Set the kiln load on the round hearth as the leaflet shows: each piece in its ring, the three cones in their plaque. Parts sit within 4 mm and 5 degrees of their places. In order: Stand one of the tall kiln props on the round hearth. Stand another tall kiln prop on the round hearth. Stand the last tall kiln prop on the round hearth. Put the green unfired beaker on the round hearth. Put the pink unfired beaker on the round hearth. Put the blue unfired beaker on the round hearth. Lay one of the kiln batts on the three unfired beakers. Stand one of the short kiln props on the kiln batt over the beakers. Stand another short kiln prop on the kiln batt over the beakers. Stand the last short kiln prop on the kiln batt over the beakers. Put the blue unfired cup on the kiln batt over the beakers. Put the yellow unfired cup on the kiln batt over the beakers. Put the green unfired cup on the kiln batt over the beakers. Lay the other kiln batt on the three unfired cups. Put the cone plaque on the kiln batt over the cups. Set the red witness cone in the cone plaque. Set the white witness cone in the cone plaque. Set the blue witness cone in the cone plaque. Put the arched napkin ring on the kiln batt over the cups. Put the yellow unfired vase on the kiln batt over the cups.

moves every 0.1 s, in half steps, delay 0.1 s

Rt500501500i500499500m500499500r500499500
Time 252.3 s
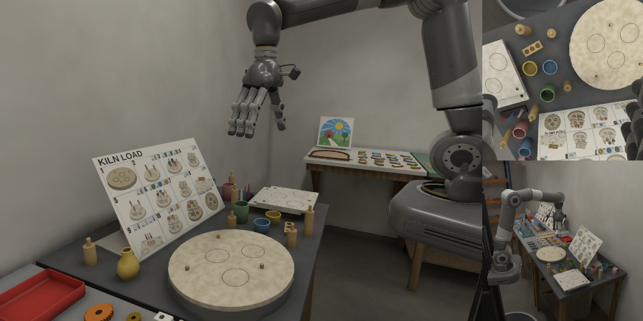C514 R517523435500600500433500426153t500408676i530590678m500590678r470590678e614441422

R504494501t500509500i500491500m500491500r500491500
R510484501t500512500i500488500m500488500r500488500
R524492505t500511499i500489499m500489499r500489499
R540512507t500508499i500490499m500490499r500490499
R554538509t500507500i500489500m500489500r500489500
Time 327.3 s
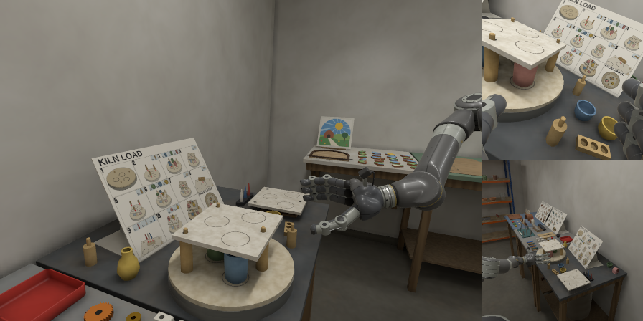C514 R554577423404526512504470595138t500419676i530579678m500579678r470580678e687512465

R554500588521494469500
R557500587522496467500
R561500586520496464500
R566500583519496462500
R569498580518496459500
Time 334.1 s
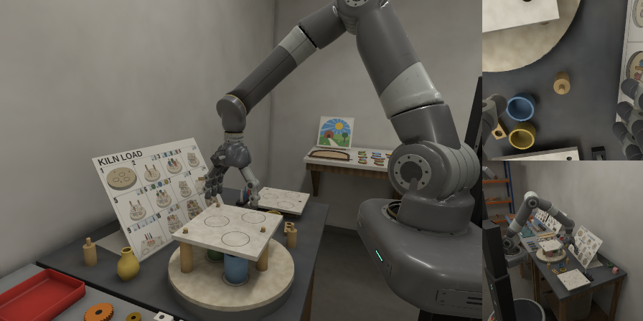C514 R496581447500600500418500557130t500422676i530575678m500575678r470575678e569451417

R501522498t500507500i500488500m500488500r500487500
Rt500505500i500488500m500487500r500487500
R500504500t500505500i500488500m500487500r500487500
Rt500507500i500488500m500487500r500487500
Rt500509499i500489500m500495500r500494500
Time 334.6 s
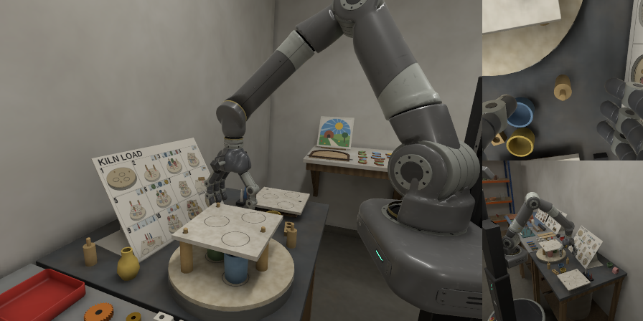C514 R496584446500600500418500557100t500432676i530557678m500555678r470555678e568453418

Rt500510500i500495500m500495500r500495500
Rt500511500i500496500m500496500r500497500
R501498502t500511500
Rt500501500m500499500
Rt500508500i500494500m500494500r500494500
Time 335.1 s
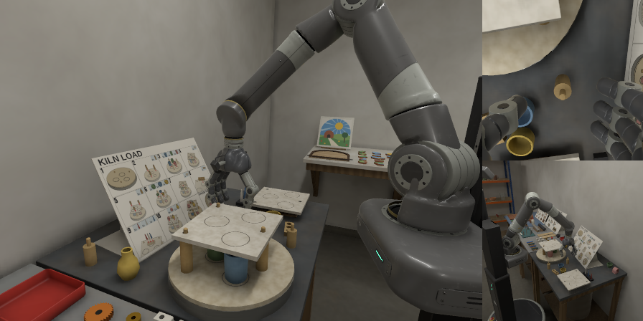C514 R496584447500600500418500557079t500446676i530548678m500548678r470548678e568453418

Rt500501500i500499500m500499500r500499500
Rt500508500i500497500m500496500r500497500
Rt500502500i500502500m500502500r500502500
R500508500t500508500i500491500m500492500r500492500
R498524499t500512500i500488500m500488500r500488500
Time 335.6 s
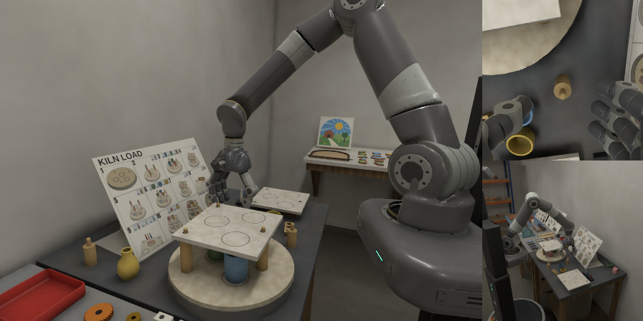C514 R496584447500600500418500557072t500450676i530546678m500545678r470546678e568453418

R499540498t500512500i500488500m500488500r500488500
R501554498t500512500i500488500m500488500r500488500
R501552498t500512500i500488500m500488500r500488500
R501538498501500498500t500513500i500488500m500488500r500488500
R499522498t500513500i500488500m500488500r500488500
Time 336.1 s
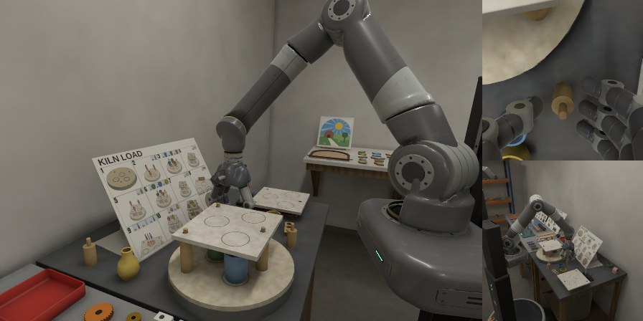C514 R496596447500600500418500557038t500467676i530527678m500527678r470528678e563457423

Rt500512500i500494500m500495500r500495500
Rt500506500i500495500m500495500r500495500
Rt500502499i500499500m500497499r500500499
Rt500503498i500498499m500494498r500499499
Rt500507496i500498498m500493497r500498499
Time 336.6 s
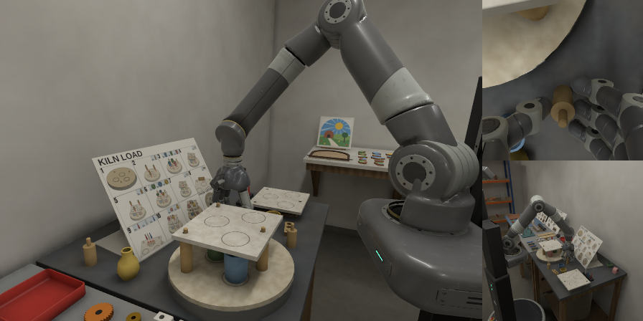C514 R496598446501600500418500557024t500475677i530518678m500523679r470519678e561458424

Rt500507497
Rt500508497i500497499m500492497r500497499
Rt500506498m500491497r500498500
R500492500m500490497
R500478500
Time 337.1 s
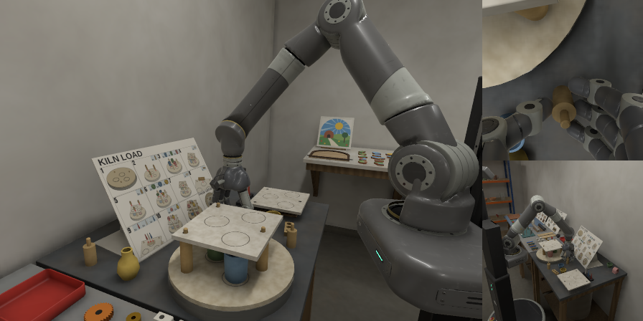C514 R496598446501600500418501557023t500477675i530515676m500523679r470517677e561458424

R501458498
R501438496
R498420491e534470468
R494410484499500502500
R492408475
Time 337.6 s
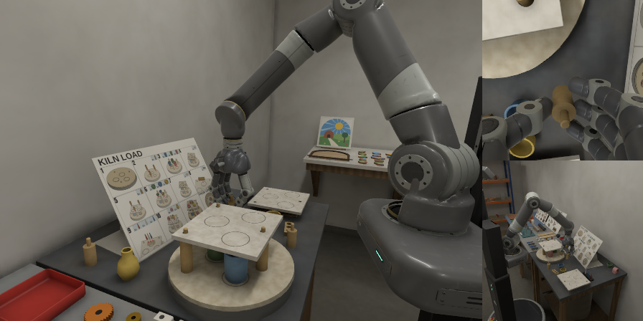C514 R496582445500600500418500557023t500477675i530514676m500523679r470516677e567453418

R487410463500502500500
R484418452502502501500
R481428441502502501500
R479442434500504500500
R478458431499504502500
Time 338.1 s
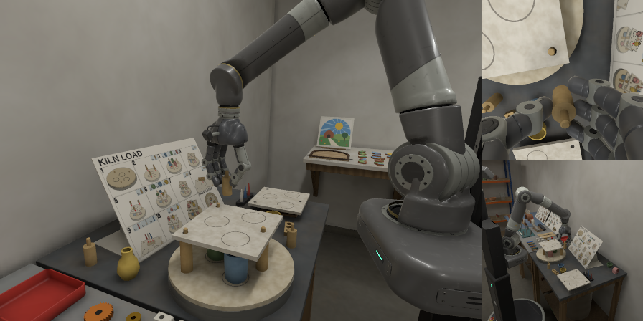C514 R492559432498600502419497559023t500477675i530514676m500523679r470516677e574444402

R480482438499502502500
R485504450501502502500
R490516468
R496520486
R499518498
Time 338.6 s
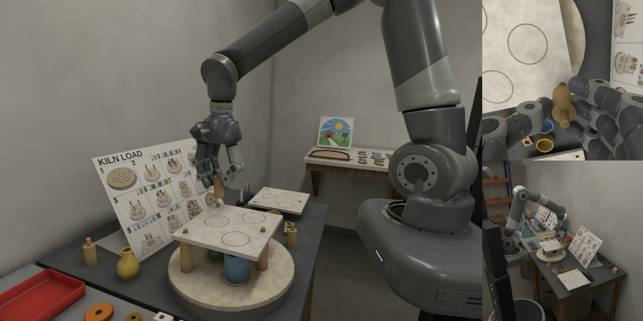C514 R488558419497600503420495560023t500477675i530514676m500523679r470516677e575442395

hold
hold
hold
R500502500
R500504500501500502500
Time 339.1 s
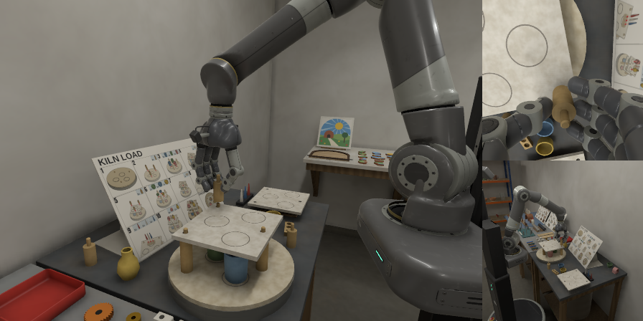C514 R487560419497600503420496560023t500477675i530514676m500523679r470516677e574443396

R500506500
R500506500
R500508500
R500510500
R502510501
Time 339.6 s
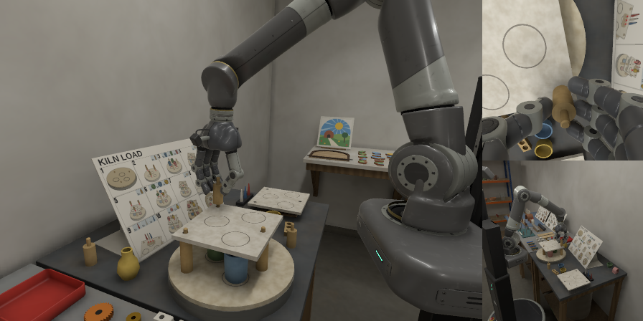C514 R487562419496600503420494560023t500477675i530514676m500523679r470516677e574443396

R502508501
R500508500
R500508500
R500506500
hold
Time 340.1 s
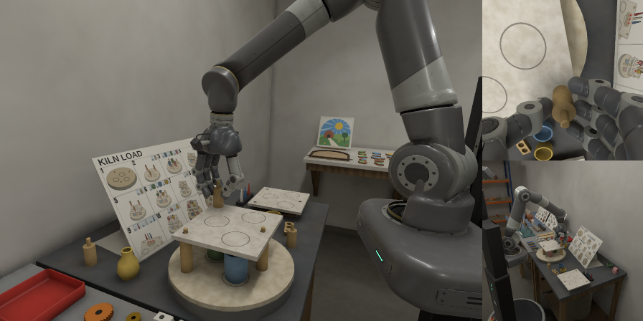C514 R488564419496600503420495560023t500477675i530514676m500523679r470516677e573444398

Rt500505499m500489496
hold
hold
Rt500503499m500495499
Rt500501499m500501500
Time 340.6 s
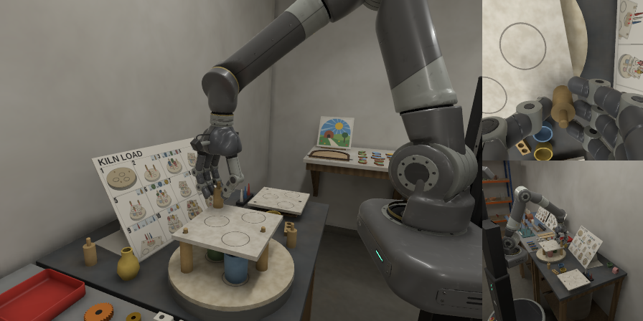C514 R488564419496600503420494560023t500476676i530514676m500522678r470516677e573444398

Rt500499499i500502500m500502500r500502500
R500500500500502500500t500497500i500503500m500503500r500503500
R500498500t500496500i500505500m500503500r500505500
R500496500t500492501i500512501m500507500r500511501
R500484500500498500500t500484501i500520502m500514500r500519501
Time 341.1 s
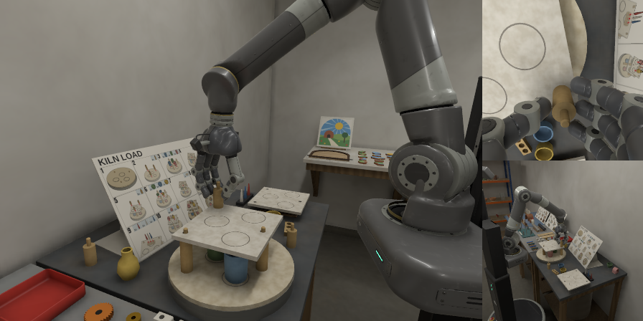C514 R487564419496600503421494561030t500473675i530518676m500526679r470520677e573444398

R500470500t500477500i500521501m500520499r500521501
R501452498t500482500i500521500r500520500
R502438499501502498500i500514500
R512442501501508498500m500504500
R527458506501516496500r500503500
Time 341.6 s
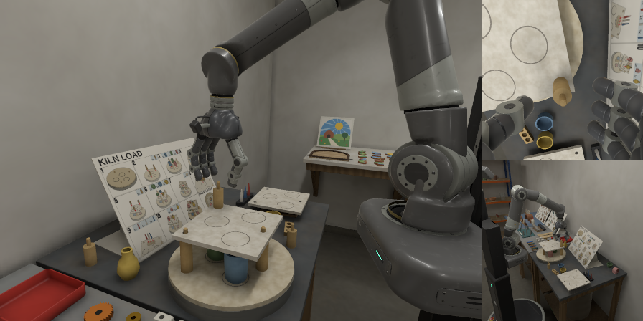C514 R488552419496600504421494561072t500452676i530545678m500547678r470545678e576442393

R556478509504530495500
R580496512504540493500
R596516512503544490500
R603532517501546488500
R603546518501544490500
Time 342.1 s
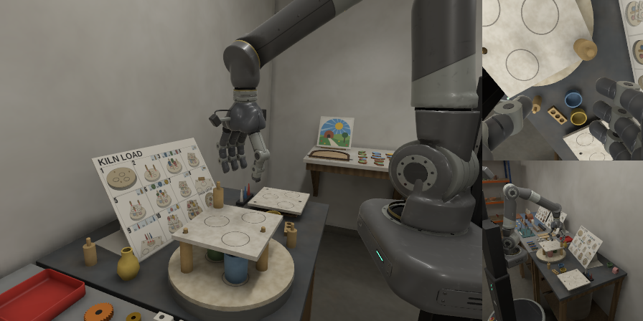C514 R508551422503600507445496584073t500451676i530547678m500547678r470547678e585439381

R598556515501542490500
R592566513501540490500
R583572515501538490500
R570572511500534492500
R554570509500528494500
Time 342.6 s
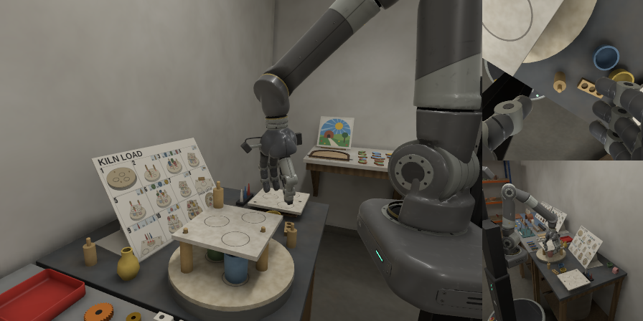C514 R533568426514599504482499598073t500451676i530547678m500547678r470547678e588438379

R534564505499520496500
R520554503501512496500
R510540501501506498500e487506538
R502526499e494504527
R502512501
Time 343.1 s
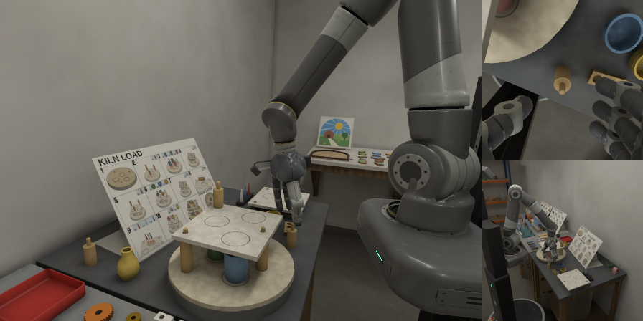C514 R540583427518598501496500600073t500451676i530547678m500547678r470547678e583440391

hold
hold
R500516500t500504500i500496500m500496500r500496500
R500536500t500512500i500488500m500488500r500488500
R499552498t500512500i500488500m500488500r500488500
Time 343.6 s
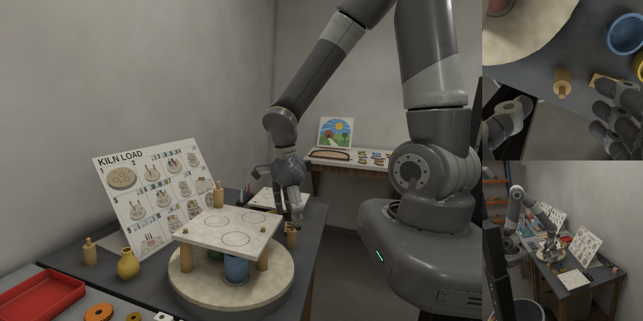C514 R541586427518598501496500600071t500452676i530545678m500546678r470545678e582441394

R499556498t500512500i500488500m500488500r500488500
R501546498t500512500i500488500m500488500r500488500
R501530498t500512500i500488500m500488500r500488500
R501514498t500512500i500488500m500488500r500488500
Rt500512500i500489500m500489500r500489500
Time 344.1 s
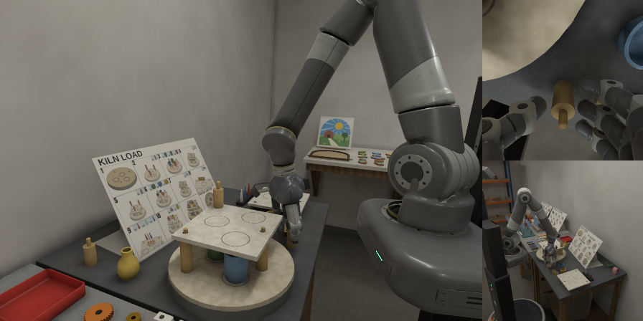C514 R540598427518598501496500600034t500470676i530526678m500527678r470527678e575445405

Rt500504499i500498499m500498499r500498499
Rt500504498i500500499m500498499r500500499
Rt500505497i500500499m500496498r500500499
R500500500
Rt500506498i500497499m500493498r500497499
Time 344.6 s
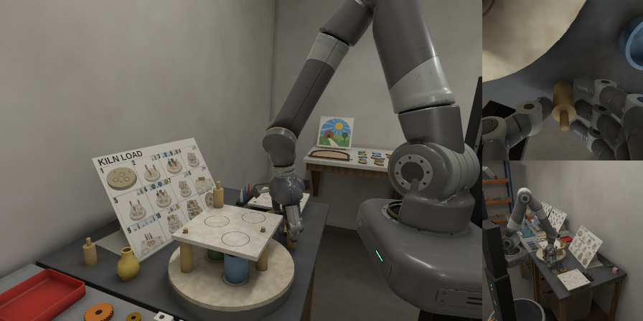C514 R540598427518598501496500600024t500477675i530521677m500524678r470521677e575445405

Rt500505499
R500496500i500498500r500498500
R500484500
R500466500i500499500m500492498
R497442497502500501500t500505499r500499500
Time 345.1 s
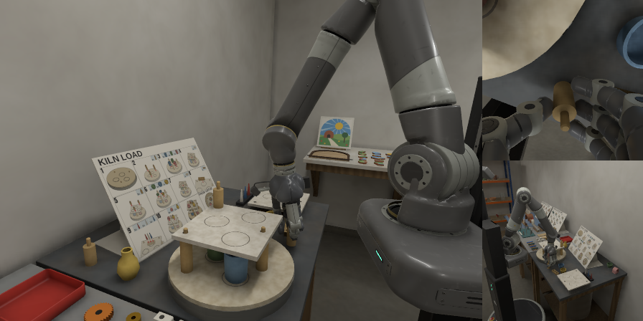C514 R540596427517598501495500600023t500477675i530518677m500524678r470518677e576445404

R491420495i500499500
R479404486
R463396477
R447400466
R433408456
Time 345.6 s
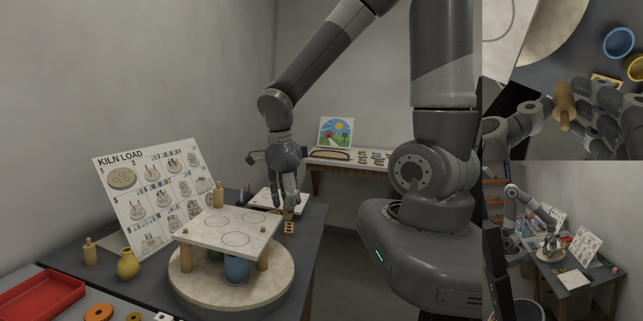C514 R534571423517599502495498600023t500478675i530517677m500524679r470518677e586439384

R420422451501502498500
R413436447t500506498i500499500m500491497r500499500
R407450441500502500500
R403460439500502500500
R399472436e447512556
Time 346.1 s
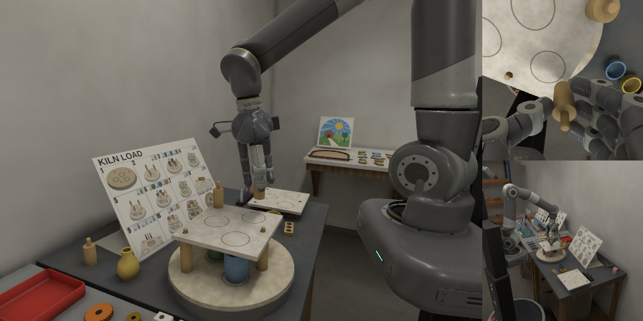C514 R512553408517598504497497600023t500478675i530517677m500524678r470517677e585439380

R397482436500502500500e435518563
R399492436e426526558
R400502435
R409514441501502502500
R421524449
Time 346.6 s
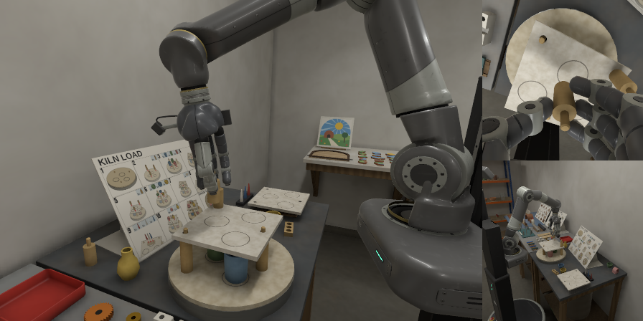C514 R484550390518598504498496600023t500478675i530516677m500524678r470517677e566445395

R442532463
R459538474501500502500
R479534488
R495526496499500502500
R502514501
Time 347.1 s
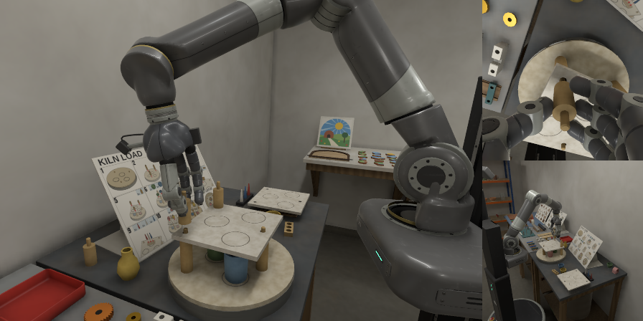C514 R471559382518598505499495600023t500478675i530516677m500524678r470517677e549453399

hold
hold
hold
R499502502
R499504502498500499500
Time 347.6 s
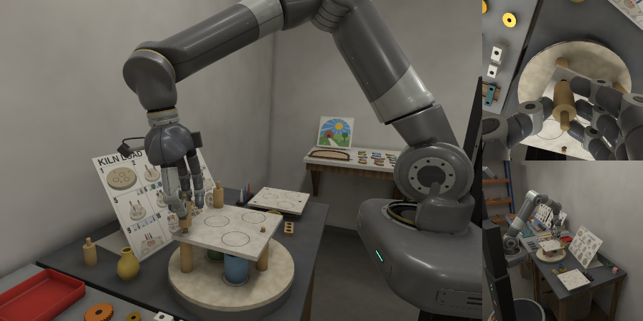C514 R472560382517598505499495600023t500478675i530516677m500524678r470517677e549453399

R499506502496500499500
R500506500
R500508500
R500508500
R500508500
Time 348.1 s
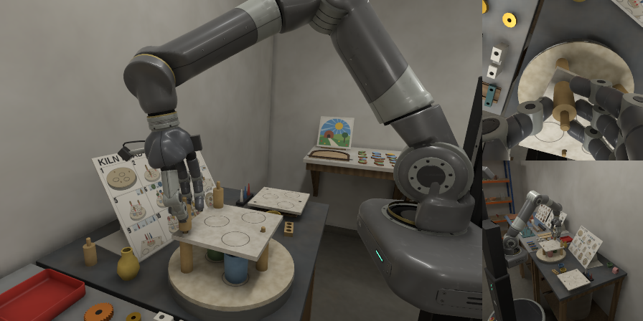C514 R472562383517598503499497600023t500478675i530516677m500524678r470517677e548454400

R502508501e497504510
R502508501
R500508500
R501506498
hold
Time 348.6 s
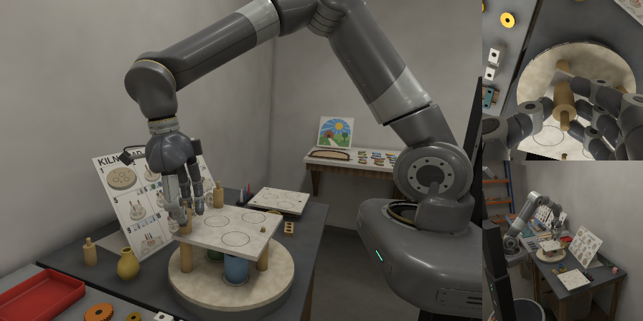C514 R472564383517598503499497600023t500478675i530516677m500524678r470517677e547455402

hold
hold
Rt500503499m500495499
Rt500499500m500499500
Rt500498500i500502500m500502500r500502500
R500500500500502500500t500497500i500503500m500503500r500503500
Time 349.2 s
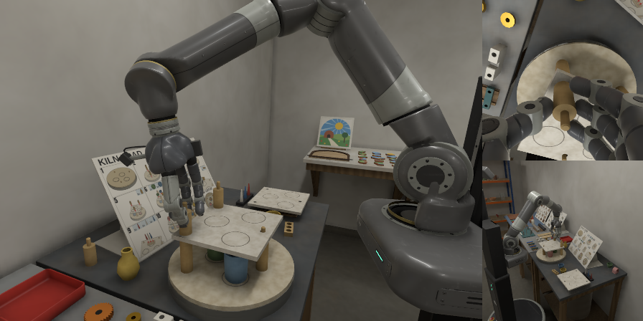C514 R472564383517598503499497600025t500477676i530516677m500524679r470517677e547455402

Rt500496500i500505500m500504500r500505500
R500496500500500500500t500492500i500511501m500507500r500510501
R500482500t500484500i500519501m500514499r500518501
R500466500t500478500i500525501m500520499r500521501
R500448500i500520500m500515499r500520500
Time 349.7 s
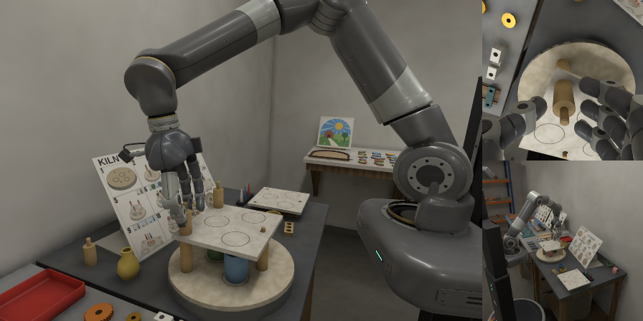C514 R472562383517598503500497600047t500466676i530531678m500535678r470531678e548455401

R498436501500498500500t500488500i500512500m500509500r500513500
R495446505500492500500
R486464506500484500500
R473484509499472498500
R462496510499460498500
